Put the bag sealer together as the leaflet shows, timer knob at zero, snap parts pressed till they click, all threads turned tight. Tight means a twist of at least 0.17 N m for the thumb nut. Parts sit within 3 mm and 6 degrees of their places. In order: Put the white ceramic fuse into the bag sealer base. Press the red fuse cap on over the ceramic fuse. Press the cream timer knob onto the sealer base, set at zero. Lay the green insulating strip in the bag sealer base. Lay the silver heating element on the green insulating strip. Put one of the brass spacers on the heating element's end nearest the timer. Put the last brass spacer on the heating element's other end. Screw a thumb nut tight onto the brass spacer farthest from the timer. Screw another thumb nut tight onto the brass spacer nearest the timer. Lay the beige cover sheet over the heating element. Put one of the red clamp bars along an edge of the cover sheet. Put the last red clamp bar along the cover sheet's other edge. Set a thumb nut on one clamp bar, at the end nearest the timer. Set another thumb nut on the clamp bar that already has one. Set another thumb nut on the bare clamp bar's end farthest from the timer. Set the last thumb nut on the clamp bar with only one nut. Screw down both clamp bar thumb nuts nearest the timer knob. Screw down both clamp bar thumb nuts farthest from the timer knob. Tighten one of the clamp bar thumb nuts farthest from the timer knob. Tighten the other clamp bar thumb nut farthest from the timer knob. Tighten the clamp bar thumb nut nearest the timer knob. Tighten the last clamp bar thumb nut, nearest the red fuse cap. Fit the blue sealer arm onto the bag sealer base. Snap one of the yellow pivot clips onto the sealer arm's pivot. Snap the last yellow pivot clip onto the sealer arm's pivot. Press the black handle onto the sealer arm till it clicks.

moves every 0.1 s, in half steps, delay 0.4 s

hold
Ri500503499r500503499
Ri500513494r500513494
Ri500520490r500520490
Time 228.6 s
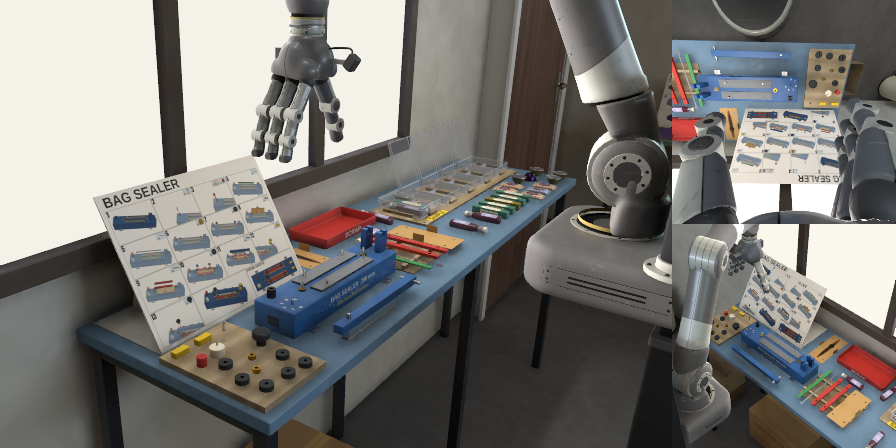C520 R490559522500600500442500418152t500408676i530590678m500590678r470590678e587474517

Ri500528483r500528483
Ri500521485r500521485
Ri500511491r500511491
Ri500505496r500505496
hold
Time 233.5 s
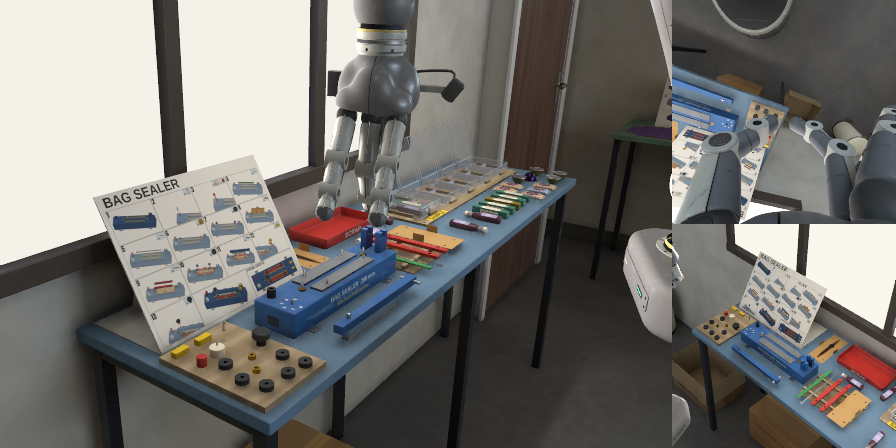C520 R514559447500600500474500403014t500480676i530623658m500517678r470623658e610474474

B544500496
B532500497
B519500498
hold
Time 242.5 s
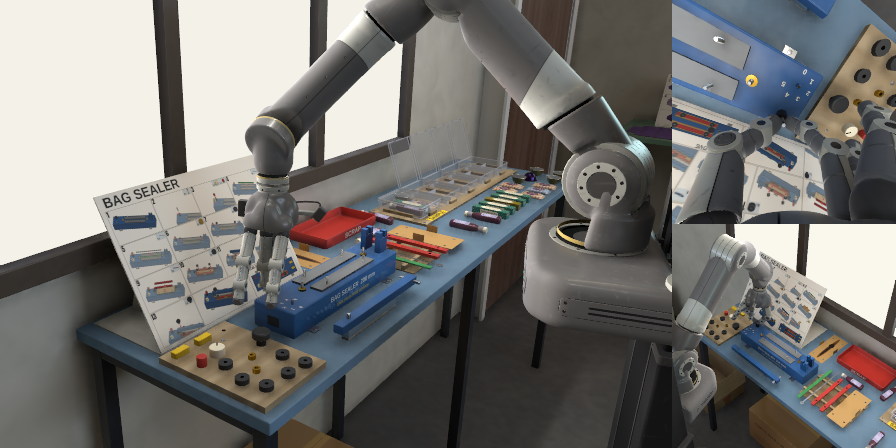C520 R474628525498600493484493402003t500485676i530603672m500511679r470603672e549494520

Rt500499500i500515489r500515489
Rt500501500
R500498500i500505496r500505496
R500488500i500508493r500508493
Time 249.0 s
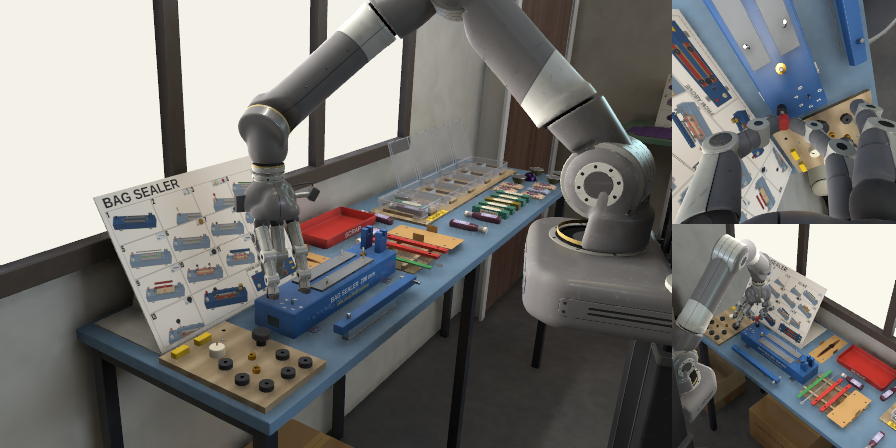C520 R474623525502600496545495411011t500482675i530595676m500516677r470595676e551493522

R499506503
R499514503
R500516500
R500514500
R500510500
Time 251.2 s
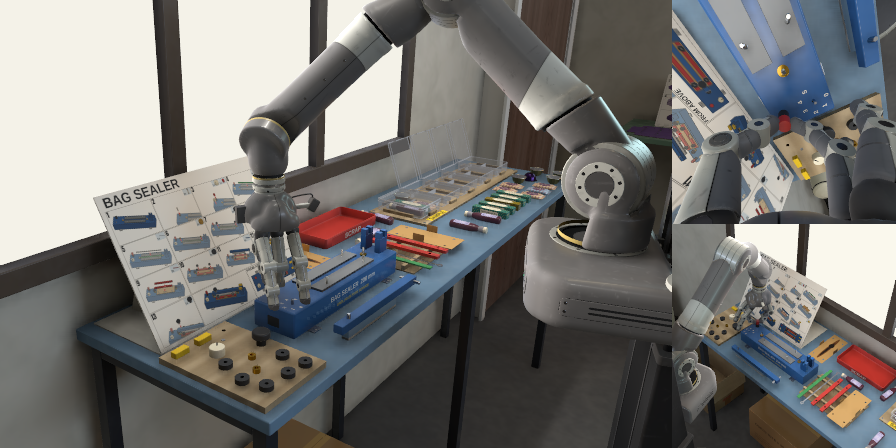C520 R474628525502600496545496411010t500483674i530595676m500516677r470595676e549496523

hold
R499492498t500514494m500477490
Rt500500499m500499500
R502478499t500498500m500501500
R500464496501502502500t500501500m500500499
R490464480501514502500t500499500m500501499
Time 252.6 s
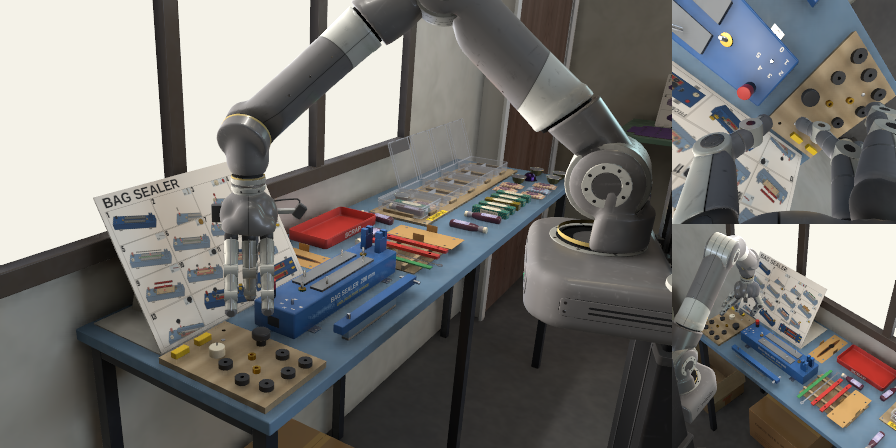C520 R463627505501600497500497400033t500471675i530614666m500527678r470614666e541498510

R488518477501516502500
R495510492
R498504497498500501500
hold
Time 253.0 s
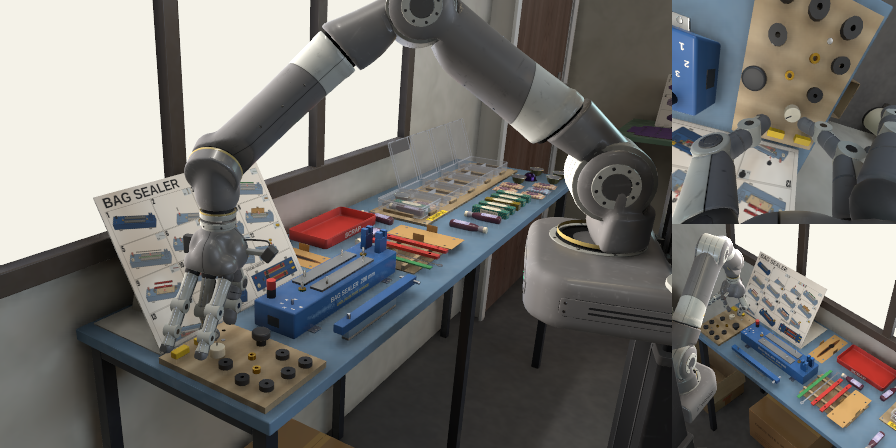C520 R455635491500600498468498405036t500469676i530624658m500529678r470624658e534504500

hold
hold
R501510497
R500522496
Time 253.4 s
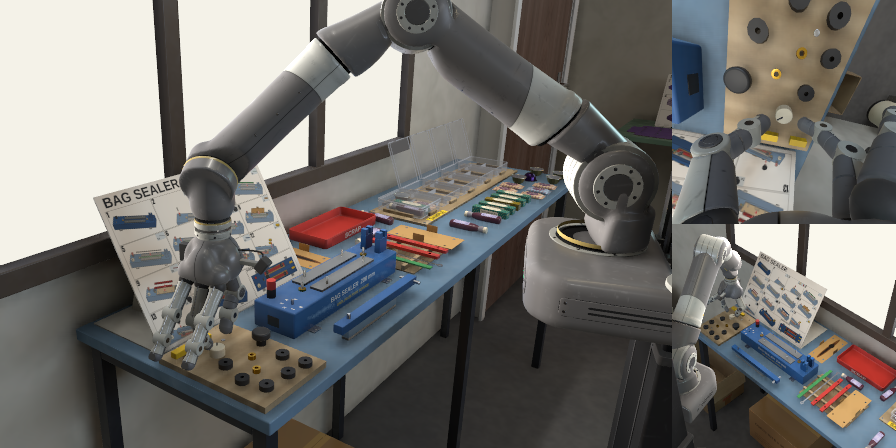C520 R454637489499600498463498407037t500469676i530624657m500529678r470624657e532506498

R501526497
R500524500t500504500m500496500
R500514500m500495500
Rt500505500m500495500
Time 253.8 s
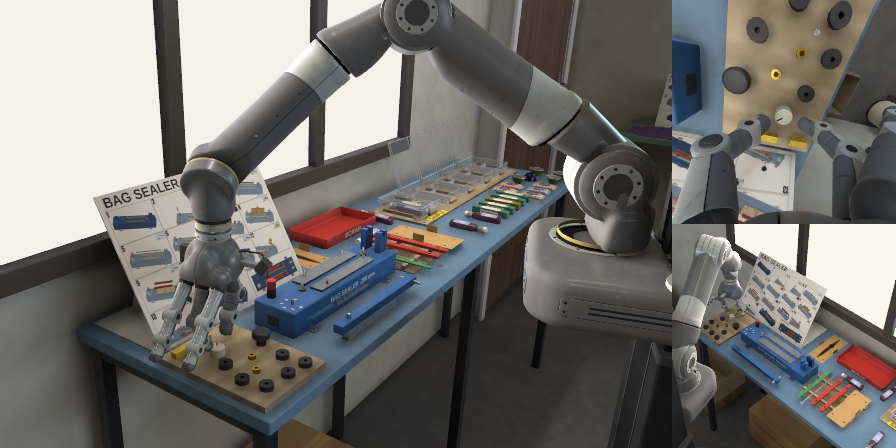C520 R454638489499600498463498407037t500469676i530624657m500529678r470624657e531506498

Rt500504500m500495500
Rt500501500m500499500
Rt500509497i500497502m500486495r500497502
Rt500520493i500494505m500470487r500494505
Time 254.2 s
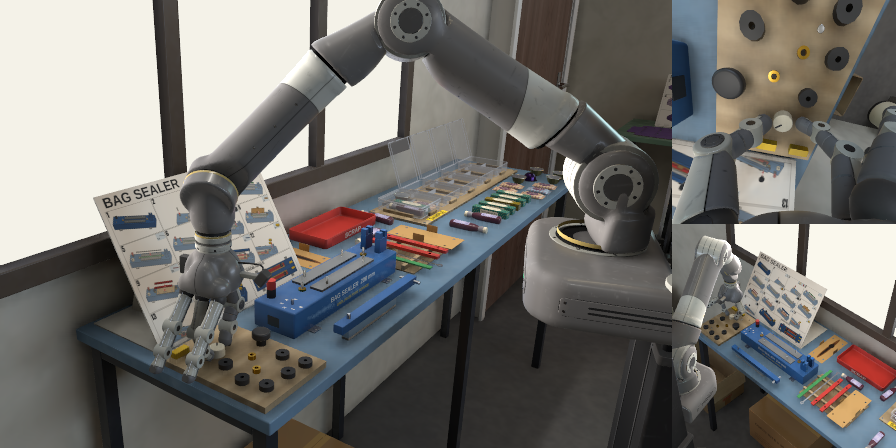C520 R454642489499600498463498407029t500473676i530624657m500525678r470624657e530509498

Rt500528487i500493506m500459478r500493506
Rt500527488i500492506m500462480r500492506
R501498502t500524489i500492506m500466483r500492506
R503488501t500521492i500492506m500468485r500492506
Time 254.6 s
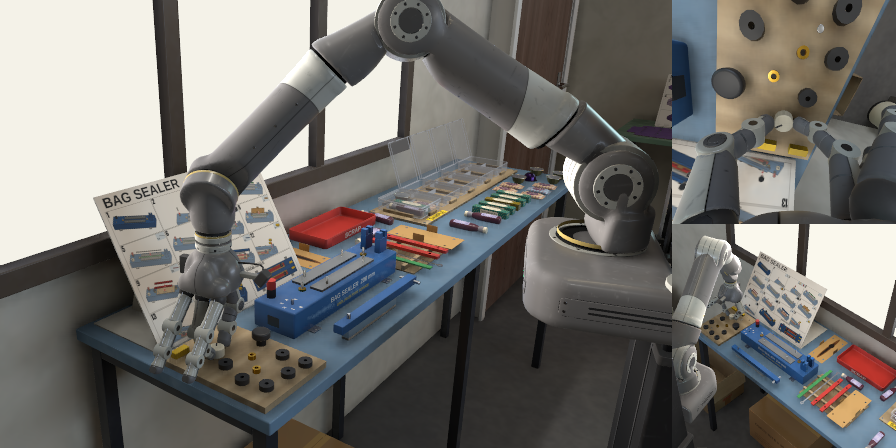C520 R454642489499600498463498407023t500475675i530622659m500521677r470622659e530509498

R504484502500506500500i500492505m500476489r500492505
R509476511500524500500t500512496i500492505m500482493r500492505
R521472518499542498500t500508497i500492505m500489496r500492505
R529474527499560498500t500505499i500492505m500494498r500492505
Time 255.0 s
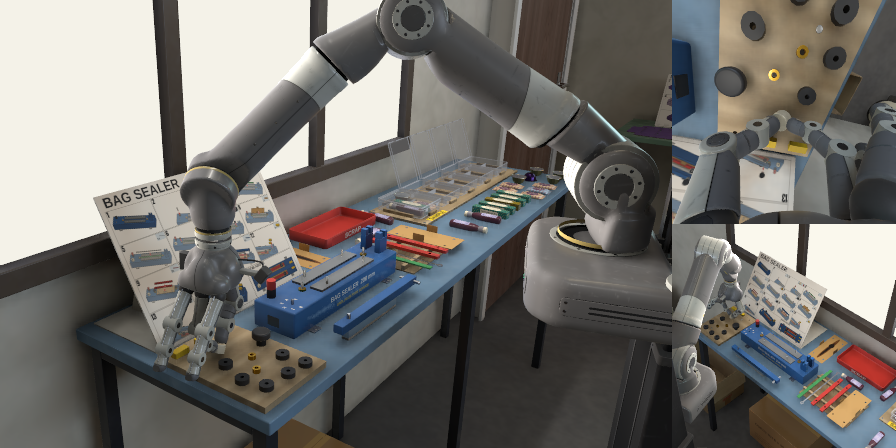C520 R454640489499600498463498407008t500482673i530613666m500513674r470613666e530508498

R533476534500572500500t500502500i500493504m500499500r500493504
R536476534500576500500t500501500i500496502m500501501r500496502
R535476532500574500500t500493503i500520487m500513505r500520487
R531480530501566497500i500520487r500520487
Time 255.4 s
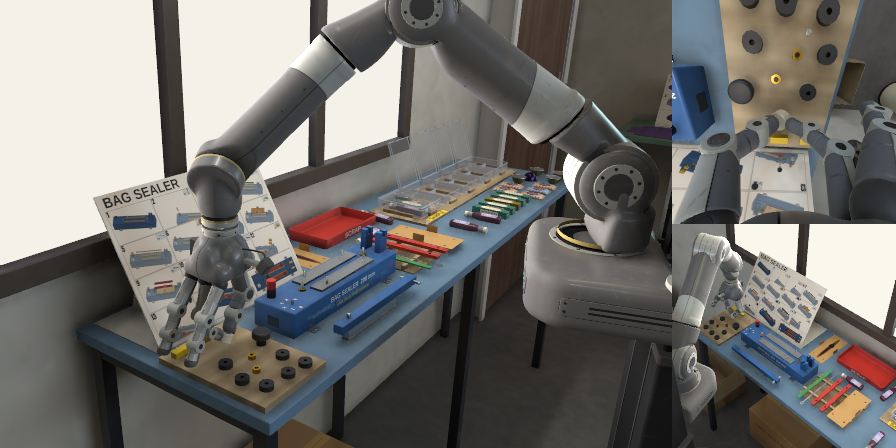C520 R458635492499600498437498422008t500481674i530603673m500512675r470603673e535502497

R525484524501552497500i500517488r500517488
R517490515500536500500i500510492r500510492
R511494510500522500500t500499500i500507494m500501500r500507494
hold
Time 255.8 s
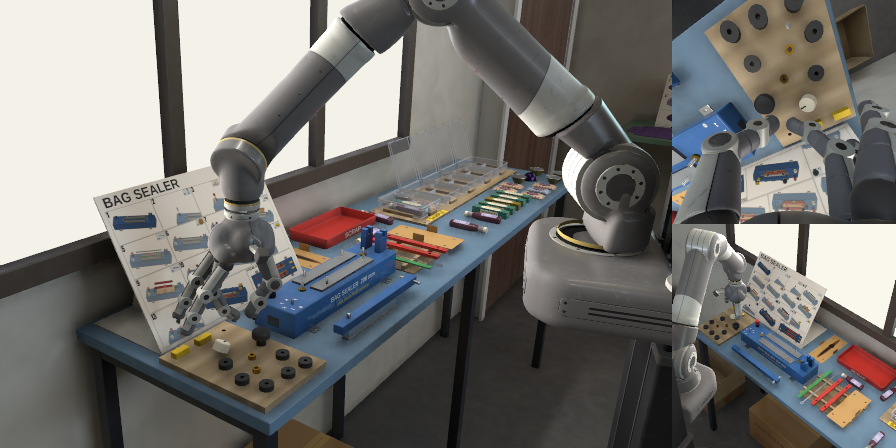C520 R466630500498600499405498467016t500479675i530614666m500518678r470614666e541495494

R501500502
R500500500500500500500i500502498r500502498
Rr500503497
Rt500496500i500503497m500504500
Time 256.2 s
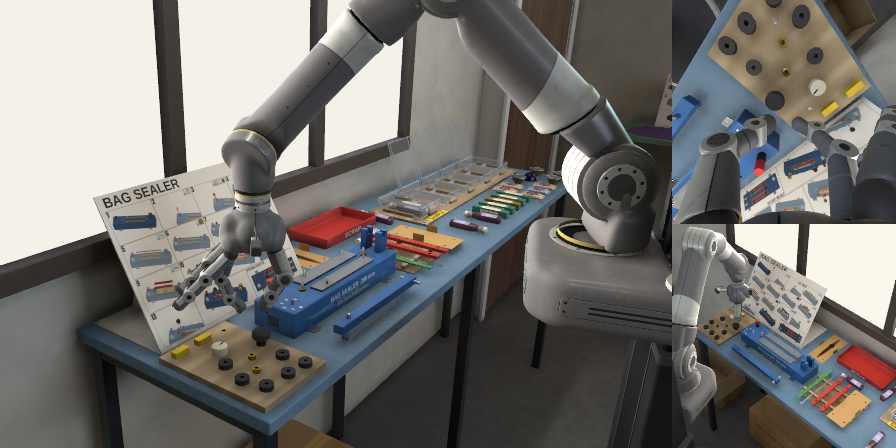C520 R468628502498600499401498486020t500477676i530624658m500521678r470624658e542493493

Rt500492500m500508500
hold
R500498500
hold
hold
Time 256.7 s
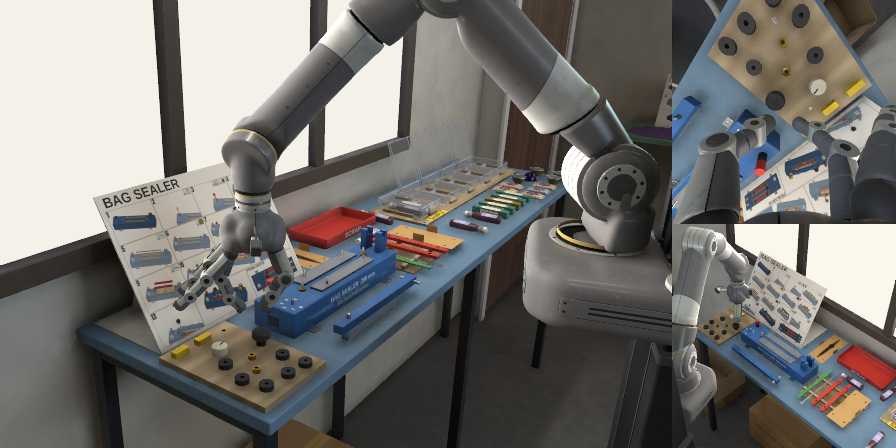C520 R468628502498600499401498486024t500475676i530622659m500523678r470622659e542493493

R500498500
R496490498500498500500
R490484492500492500500
R475502476500480500500
R458526460500468500500
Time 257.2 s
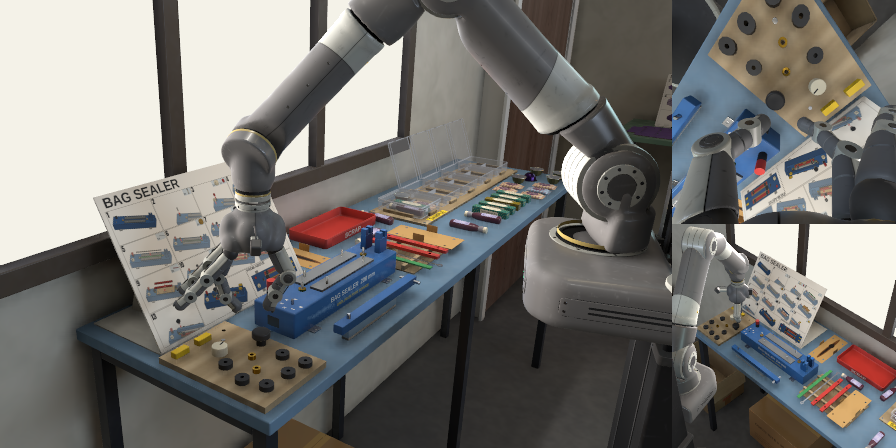C520 R468628502498600499401498486036t500469676i530622659m500529678r470622659e543493493

R449542454502462499500
R452542457500464500500
R468530468498474501500
R483520485499486503500
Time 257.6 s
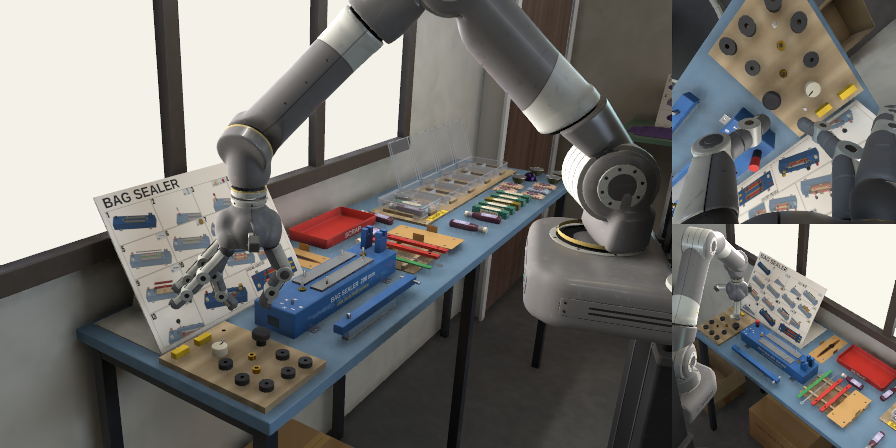C520 R465627500498600499402497479036t500469676i530622659m500529678r470622659e542494493

R494510494501494502500
R497504499
hold
R500500500
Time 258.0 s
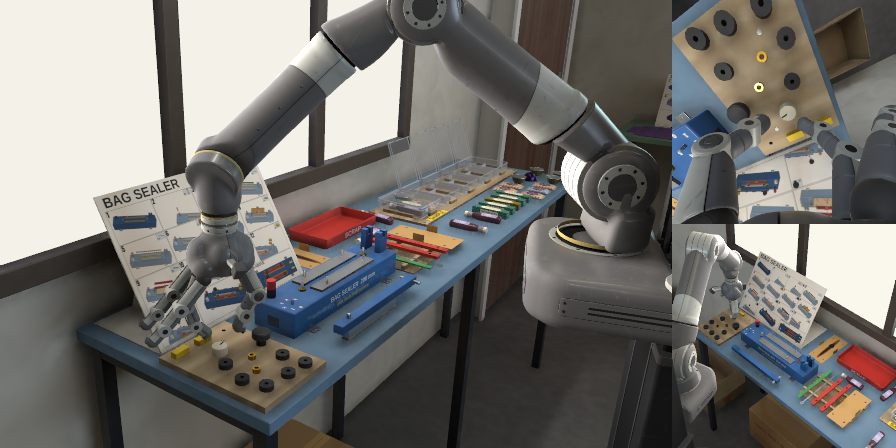C520 R455636490499600499411498454036t500469676i530622659m500529678r470622659e532504491

hold
hold
R500510500
R500520500
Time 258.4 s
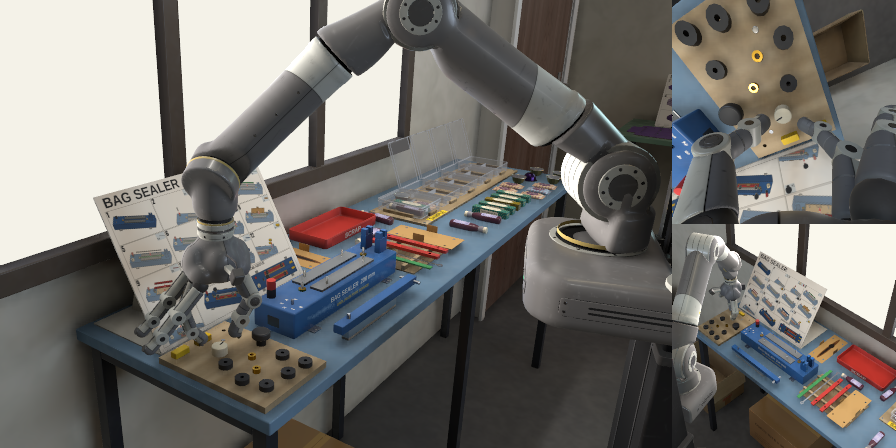C520 R455637490498600499412498452036t500469676i530622659m500529678r470622659e532505491

R502526499
R502522499t500505500i500503498m500495500r500502498
R500512500
Rt500505500m500495500
Rt500501500m500498500r500503497
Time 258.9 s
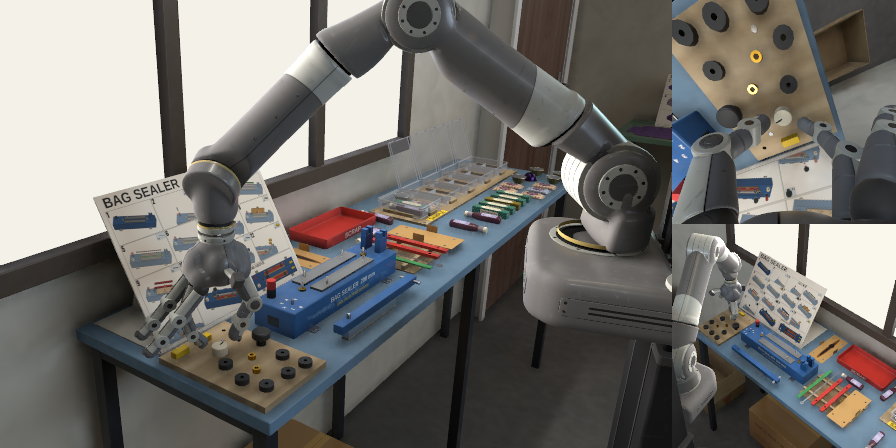C520 R455639490498600499412498453036t500469676i530622659m500529678r470622659e531506491

Rt500509498i500498502m500487496r500502498
Rt500519493i500493506m500472488r500499501
Rt500527488m500461480r500495504
Rt500523490i500492506m500467484r500493506
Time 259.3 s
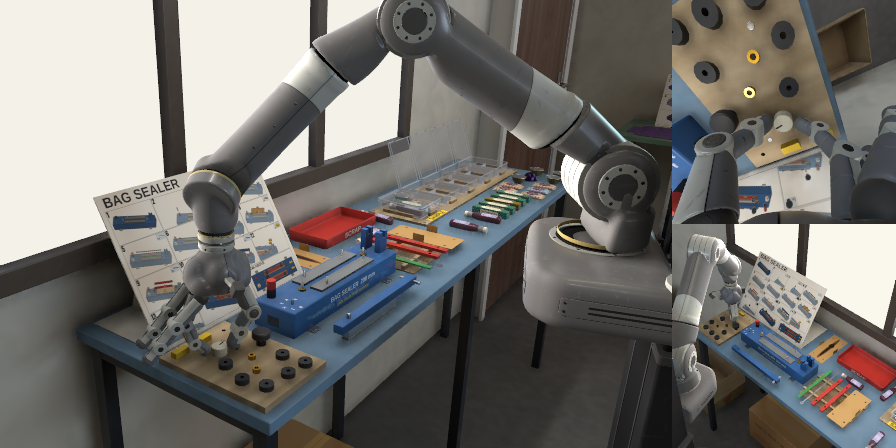C520 R455642490498600499412498452028t500473676i530624657m500524678r470621660e530507491

Rt500521492i500492506m500471487r500492506
Rt500517494i500492506m500474489r500493505
R502498499t500512496i500492505m500480492
R503486501t500507498i500492505m500488495r500499501
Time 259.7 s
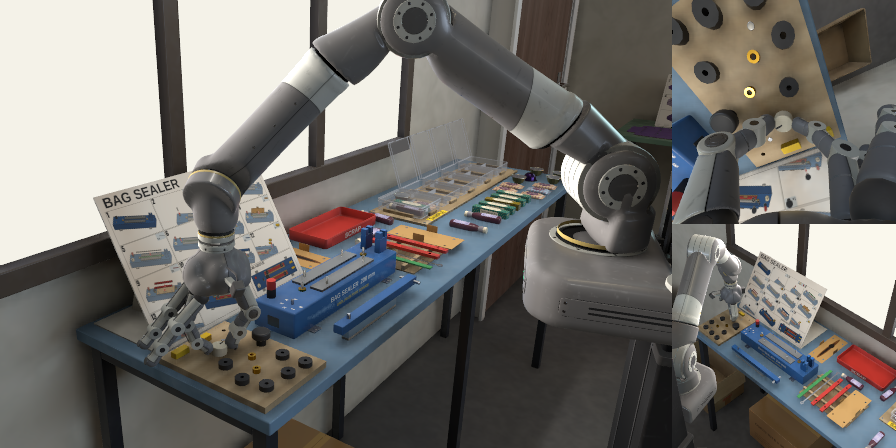C520 R455642490498600499412498453020t500477675i530618662m500520677r470617663e530507491

R504460502500502500500t500504499i500492505m500493498
R502440503498504501500t500502500i500492505m500498500r500501499
R504448502500504500500t500499500i500493504m500501501
R504468502t500493502i500517488m500512504r500513490
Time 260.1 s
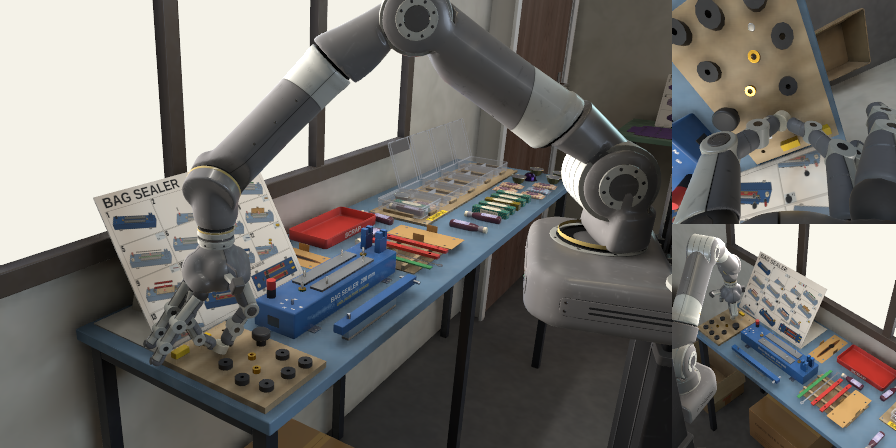C520 R455640489498600499412498453008t500482673i530610668m500514675r470607671e531507491

R500484500499502498500
Rr500511491
Rt500498501i500511491r500508493
hold
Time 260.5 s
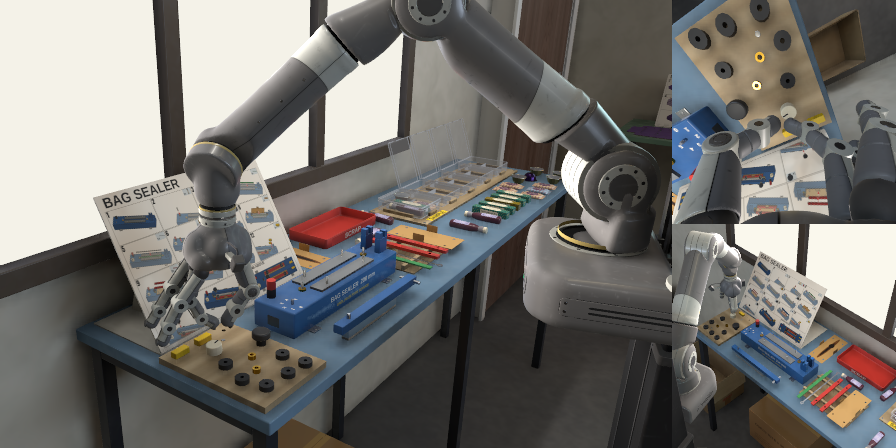C520 R455630490498600499411498455004t500483674i530600674m500511675r470607671e535501491

Rt500494501i500505496m500505501
Rt500492500m500508500
Rm500507500
hold
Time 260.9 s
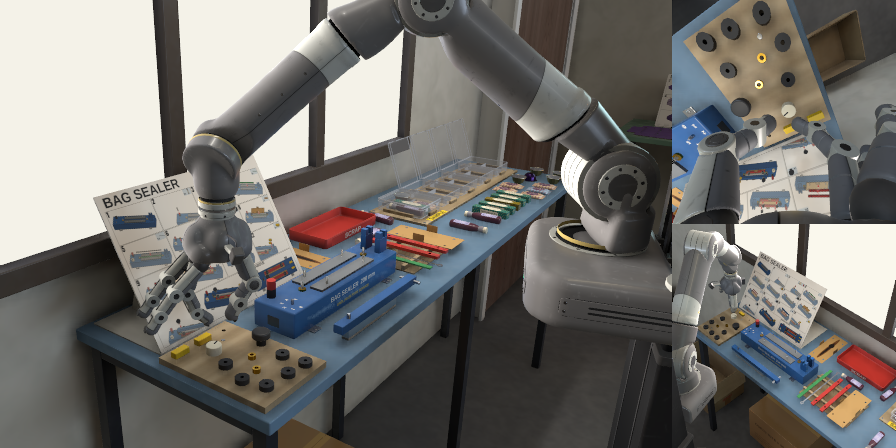C520 R455628490498600499411498455020t500477675i530620661m500521678r470621660e536500491

Rt500498500
hold
hold
R497506499500496500500
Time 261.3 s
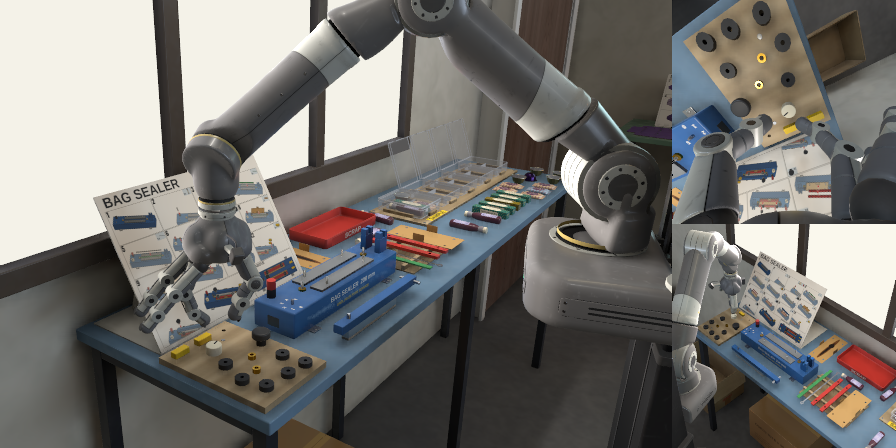C520 R455628490498600499411498455033t500471676i530625657m500527678r470624657e536500491

R493516500500490500500
R488530500500482500500
R487536501501478502500
R489532502501482502500
R493522500500488500500
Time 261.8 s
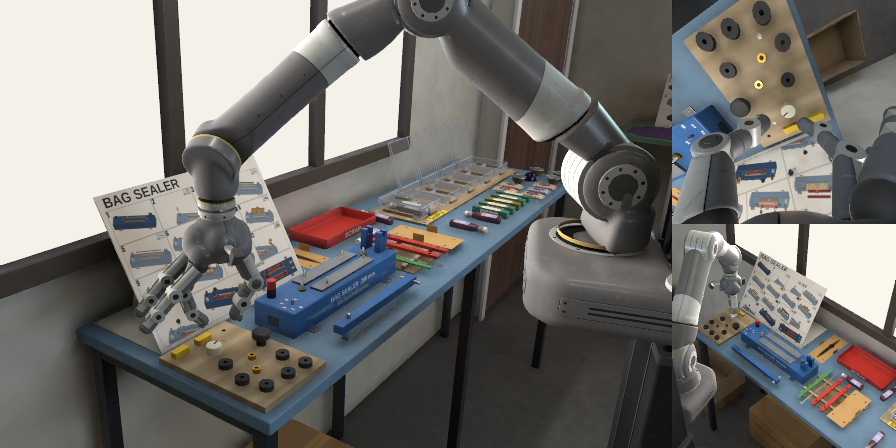C520 R455629490498600499411498454036t500469676i530625657m500529678r470624657e535500491

R497512499
hold
R500500500
hold
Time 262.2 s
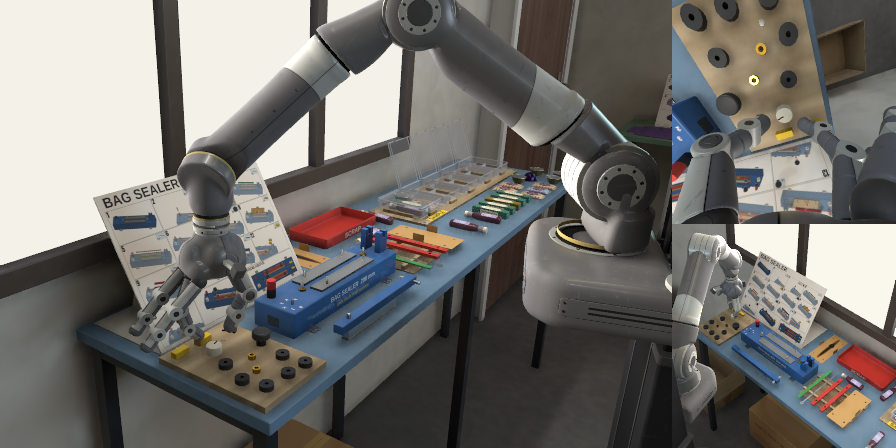C520 R453636490499600499419498441036t500469676i530625657m500529678r470624657e531506493

hold
hold
R501512502
R501522502
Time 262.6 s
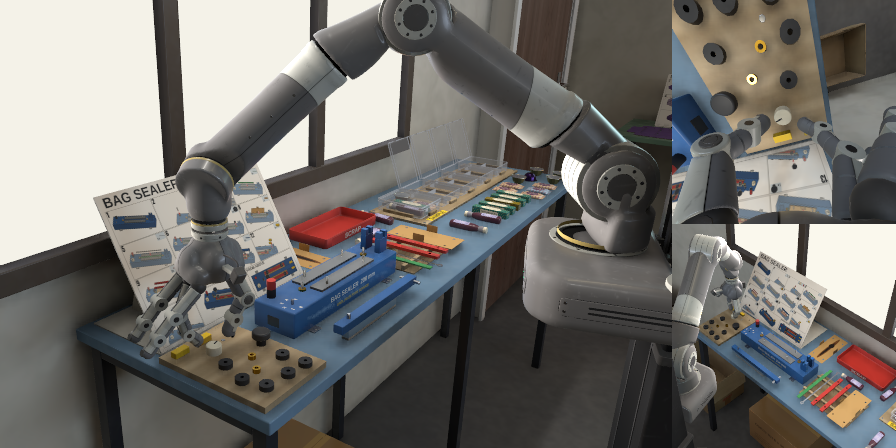C520 R452637490499600499420498440036t500469676i530625657m500529678r470624657e531507493

R500526500
R500522500t500504500m500496500
R502512499m500495500
R500504500t500504500
R500502500t500504500m500495500
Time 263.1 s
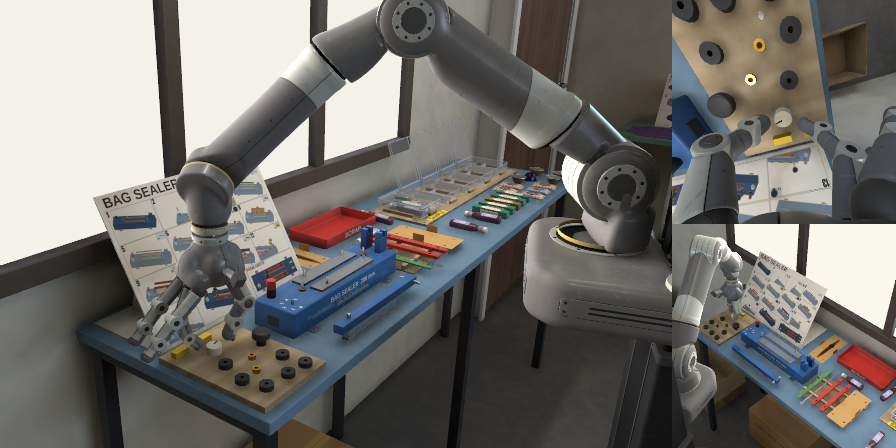C520 R452640490499600499420498440036t500469676i530625657m500529678r470624657e530508493

Rt500504500
Rt500503499i500499501m500495498r500500501
Rt500514495i500494505m500478491r500495504
Rt500524490i500493506m500464482r500493506
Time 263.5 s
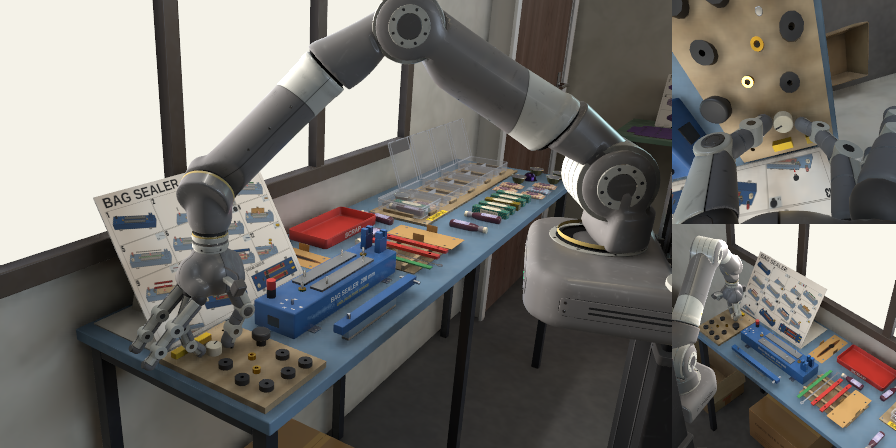C520 R452643490499600499420498441029t500472676i530625657m500525678r470624657e529510493

Rt500528488i500493506m500461479r500490508
R500498500t500525489i500492506m500465482r500493505
R501486502498502501500t500519493i500492506m500472488r500494504
R505472504498506501500t500514496i500492506m500480493r500496502
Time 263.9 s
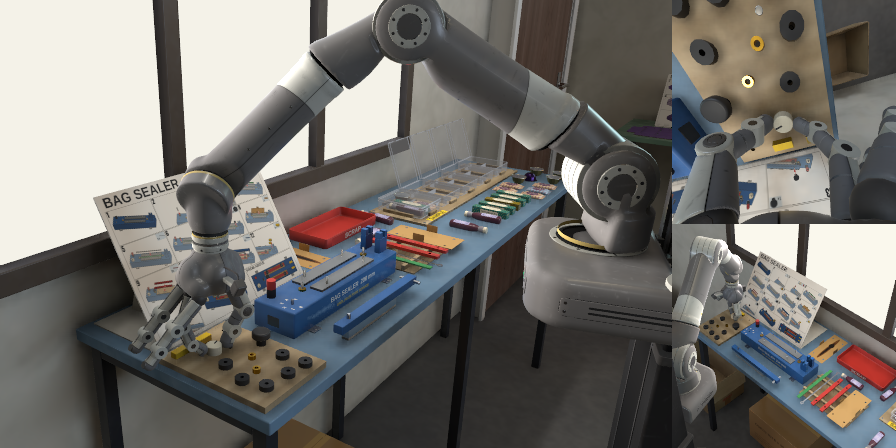C520 R452643490499600499420499441023t500474675i530623658m500521677r470624658e529510493

R516466514500526500500t500513496i500492505m500481493
R528466525500548500500t500510497i500492505m500484494r500503498e525464484
R540468534500566500500i500493504e531458482
R548470538500574500500t500512496i500493504m500482493r500506496
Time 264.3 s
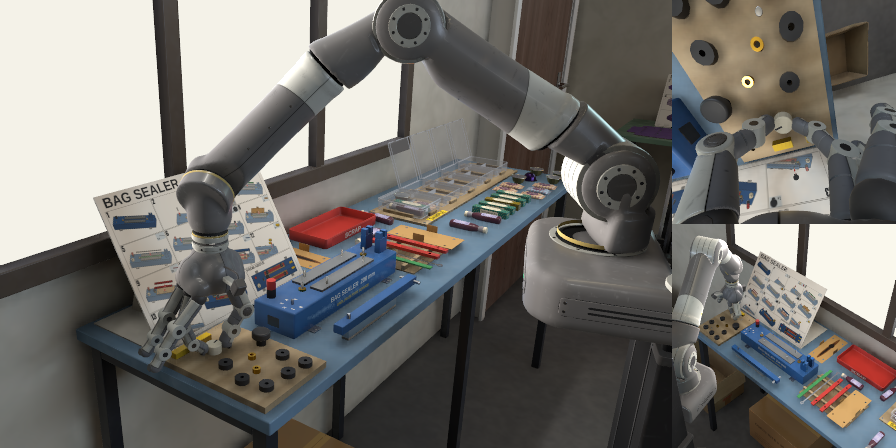C520 R452642490499600499419498441021t500476675i530614666m500520677r470607671e529509493

R545474538502570499500t500514495m500479492
R536478531501558497500t500515495i500496502m500477491
R524484520499540498500t500517494m500475490
R514490515500524500500t500518493i500498501m500473488
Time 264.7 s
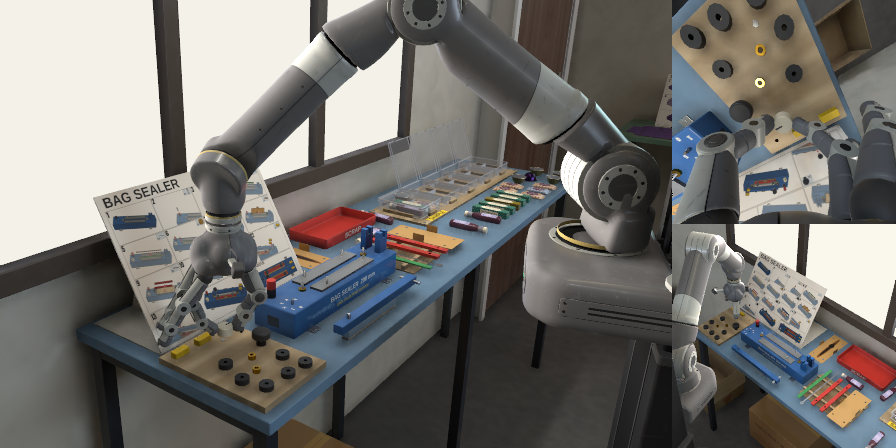C520 R458635495498600499404497471022t500476675i530604672m500521677r470602674e535501491

Ri500498501m500474489
R500498500501502497500t500516494m500475489
hold
R500500500500500500500
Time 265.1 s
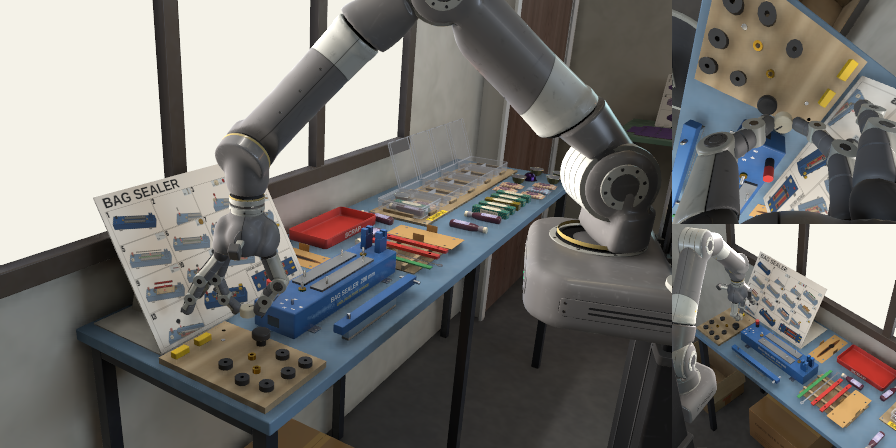C520 R466630502498600500401498515021t500476675i530599675m500520677r470602674e541495489

hold
hold
R501488502500502500500
R505476504500508500500
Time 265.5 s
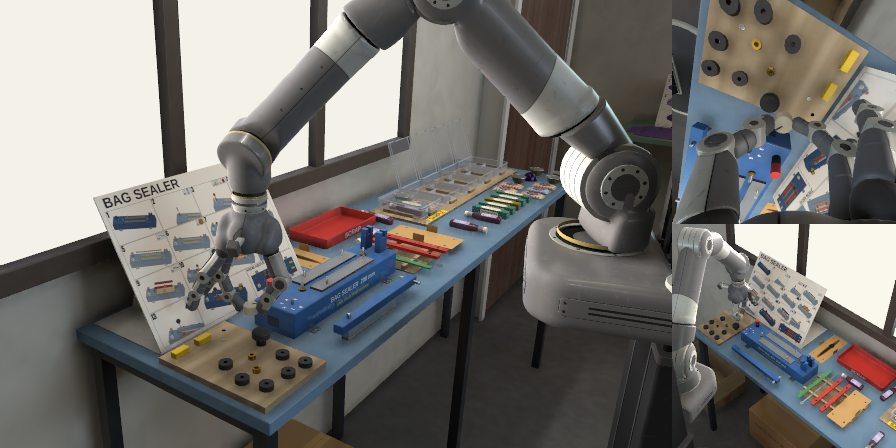C520 R467629503499600500402499520021t500476675i530597676m500521677r470602674e541494489

R517478513500524500500
R528488522500544500500
R538492533500562500500
R543494539500572500500
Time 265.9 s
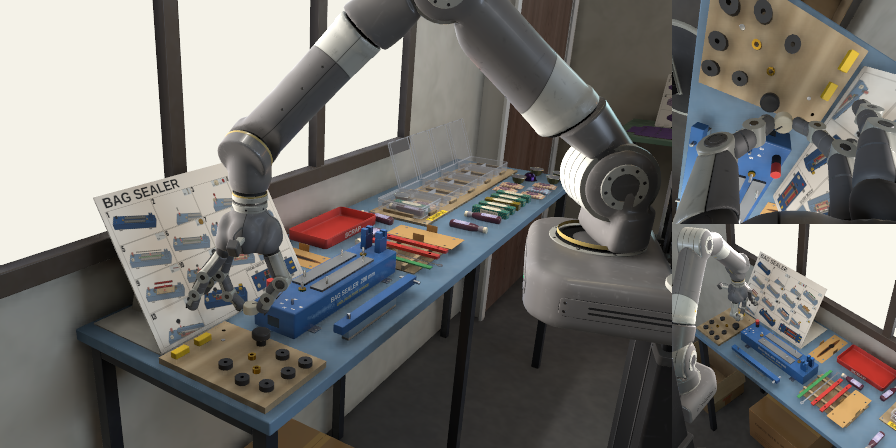C520 R467628503498600500402498521021t500476675i530597676m500520677r470602674e541494489

R547494541500576500500
R547496541500574500500
R540500534499564498500
R532506527501550497500
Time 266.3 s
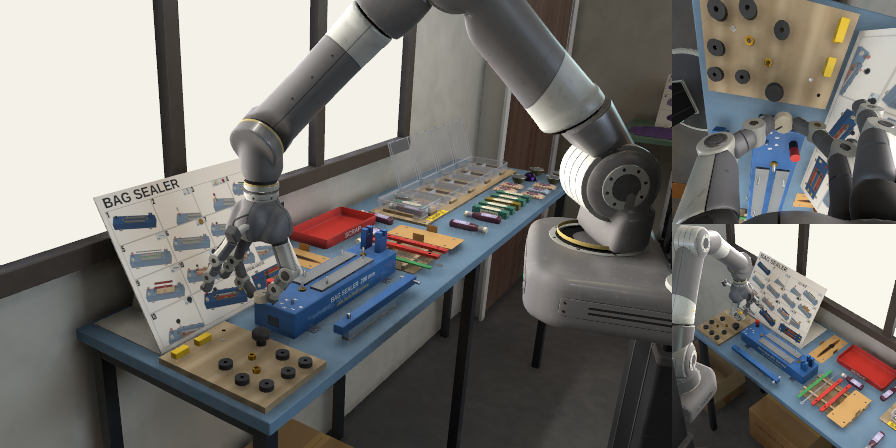C520 R473625508498600501413498550021t500476675i530597676m500520677r470602674e545490487

R519518514502528499500
R505526504
R500518500
R500506500500500500500
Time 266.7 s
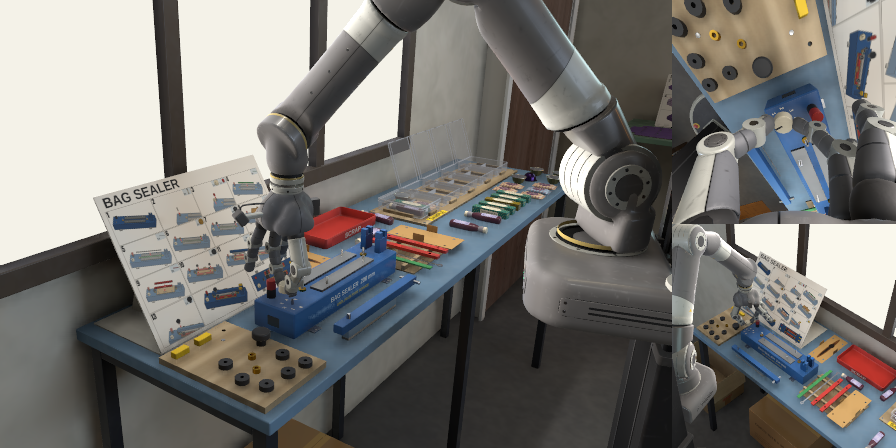C520 R483624516499600501453498588021t500476675i530597676m500520677r470602674e549487486

Ri500499500m500476490
hold
R500502500
Ri500498500
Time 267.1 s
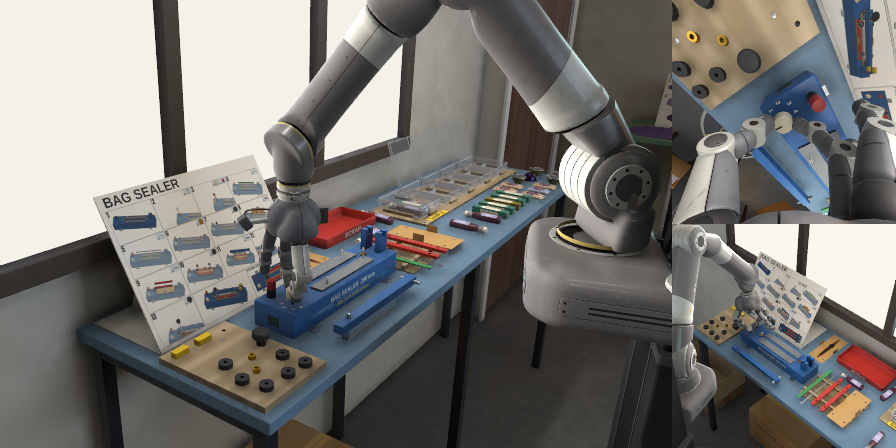C520 R485628518499600502464498593021t500476675i530597676m500520677r470602674e547489485

hold
R498504501
R496510500500498500500
R497514499
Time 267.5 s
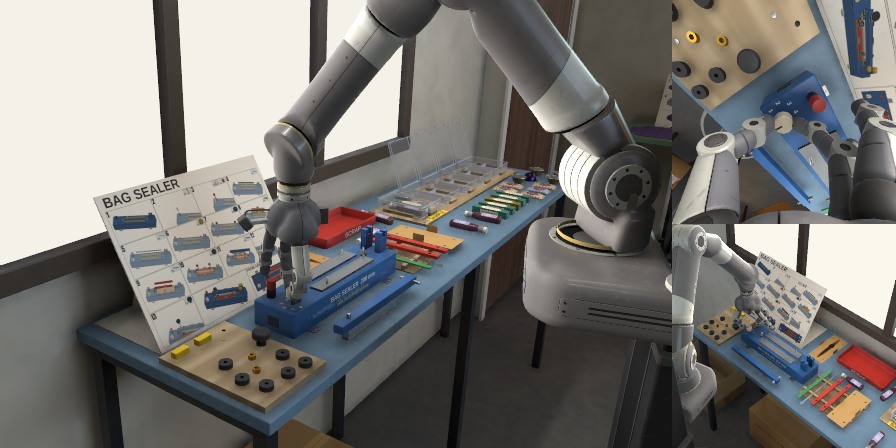C520 R485628518499600502464498593021t500476675i530596676m500521677r470602674e547489485

R500514500
R501510502
R500508500t500519492i500501500m500471487r500506496
R500508500t500527487i500502500m500460478
